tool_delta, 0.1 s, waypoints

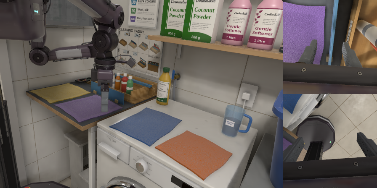R -108 277 647, 0 100 0, 19 0 -98, 110. L -188 362 1155, 0 100 0, 64 0 77, 51. Base. Camera 1321, 3 35 94, 100 -8 0

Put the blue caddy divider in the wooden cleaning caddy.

R500500500500500500500 L499505509499500500480 B500500500
